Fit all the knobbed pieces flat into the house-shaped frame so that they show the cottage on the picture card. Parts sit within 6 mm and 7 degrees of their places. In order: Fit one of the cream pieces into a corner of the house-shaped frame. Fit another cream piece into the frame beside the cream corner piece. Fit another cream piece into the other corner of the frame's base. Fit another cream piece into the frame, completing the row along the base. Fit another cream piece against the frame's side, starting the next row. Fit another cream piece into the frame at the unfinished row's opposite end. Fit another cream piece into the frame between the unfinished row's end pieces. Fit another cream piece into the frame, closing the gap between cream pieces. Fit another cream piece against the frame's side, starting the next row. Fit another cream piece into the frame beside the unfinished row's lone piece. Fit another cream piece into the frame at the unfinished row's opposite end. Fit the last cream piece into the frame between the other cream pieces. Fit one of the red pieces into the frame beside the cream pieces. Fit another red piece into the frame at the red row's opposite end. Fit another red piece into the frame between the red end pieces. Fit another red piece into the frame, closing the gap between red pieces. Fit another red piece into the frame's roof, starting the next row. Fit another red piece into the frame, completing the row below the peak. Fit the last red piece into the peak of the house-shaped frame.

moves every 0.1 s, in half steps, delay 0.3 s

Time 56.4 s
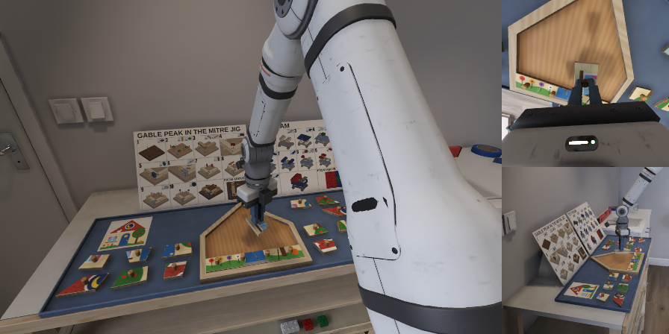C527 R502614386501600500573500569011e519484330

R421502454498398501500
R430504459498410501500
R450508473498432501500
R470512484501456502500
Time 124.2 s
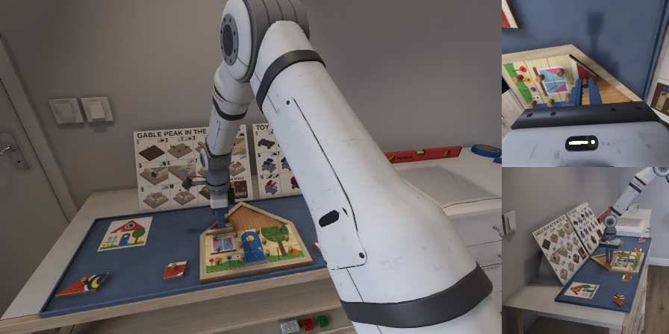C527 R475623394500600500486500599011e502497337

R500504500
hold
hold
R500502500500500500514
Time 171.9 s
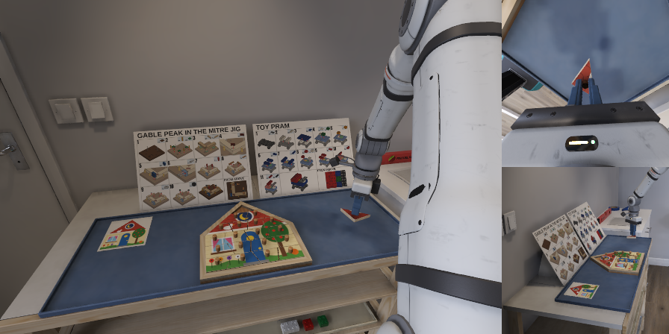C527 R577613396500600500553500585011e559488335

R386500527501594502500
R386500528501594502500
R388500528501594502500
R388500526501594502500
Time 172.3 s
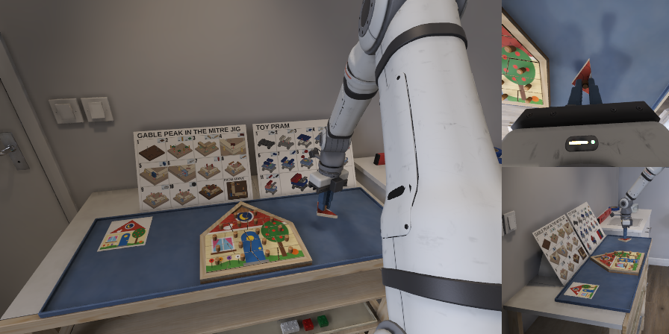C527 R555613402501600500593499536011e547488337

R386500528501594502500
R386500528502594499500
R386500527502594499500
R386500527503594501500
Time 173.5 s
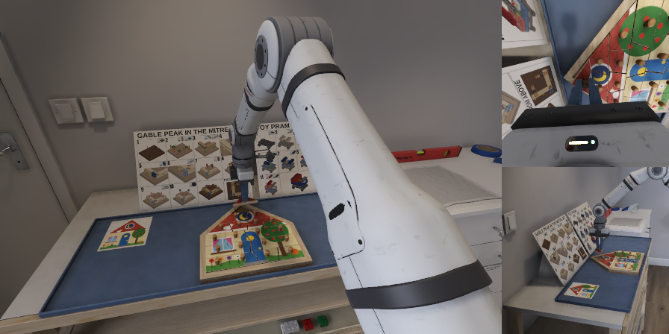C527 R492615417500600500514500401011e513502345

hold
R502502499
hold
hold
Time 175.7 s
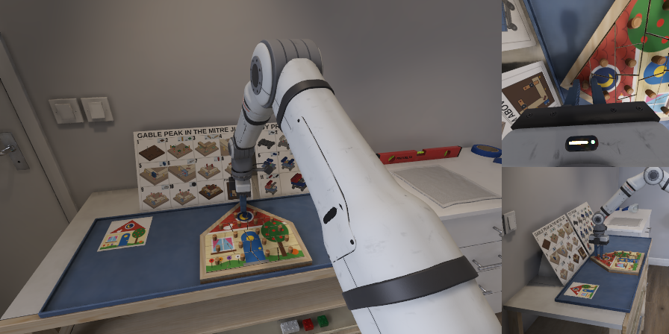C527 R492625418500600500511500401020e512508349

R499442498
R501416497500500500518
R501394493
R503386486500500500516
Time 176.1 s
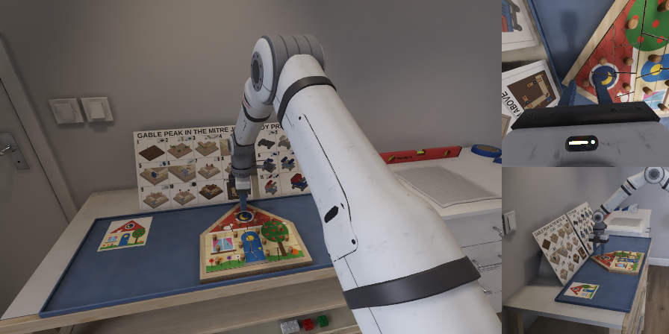C527 R492621418500600500511500401040e512507348

R505386474
R508392460499500498507
R512412435
R514436412
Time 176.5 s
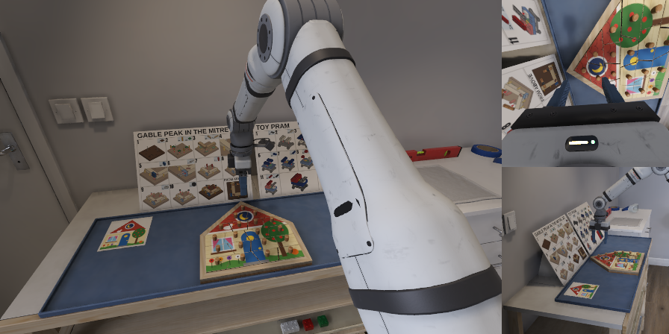C527 R492601416499600500511500401066e514496341

R517466403
R516486407
R512500428
R507500452
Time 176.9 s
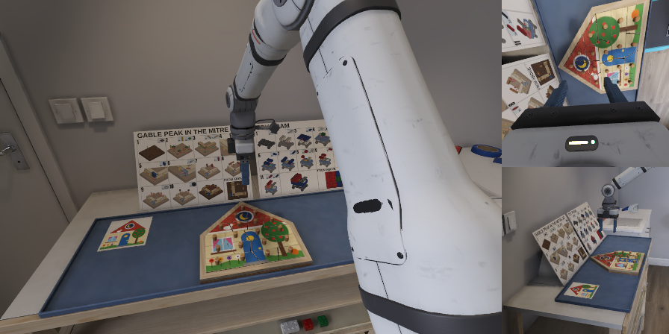C527 R494585402500600500511500401069e518482327

R504500477
hold
hold
hold
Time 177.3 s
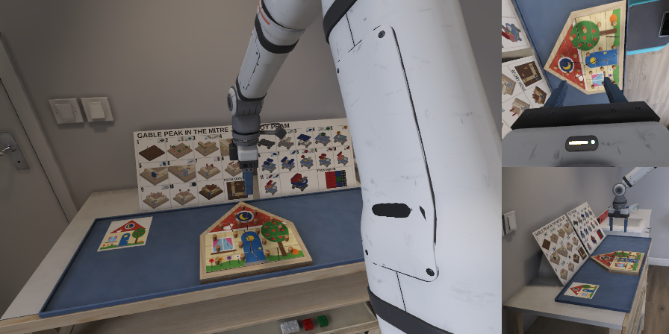C527 R497584388500600500511500401069e520473316

hold
hold
hold
hold
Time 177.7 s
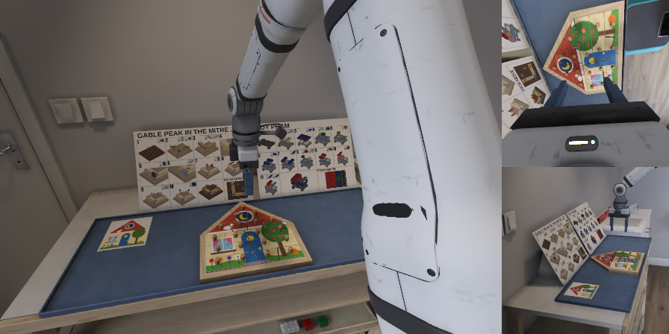C527 R497584388500600500511500401069e520473316

hold
hold
hold
hold
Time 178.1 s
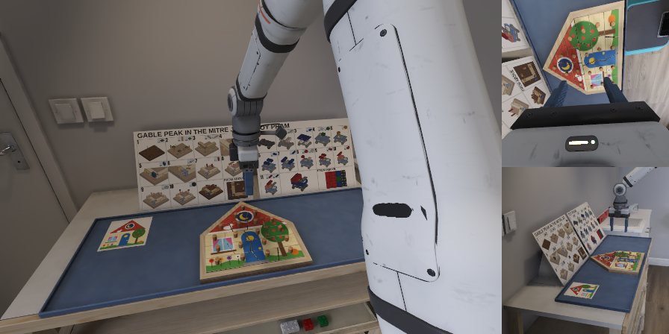C527 R497584388500600500511500401069e520473316

hold
hold
hold
hold
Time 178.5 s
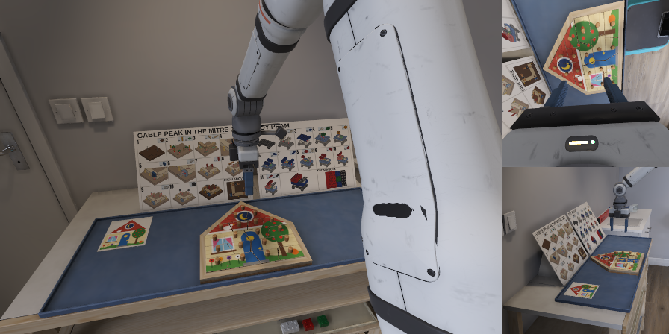C527 R497584388500600500511500401069e520473316

done
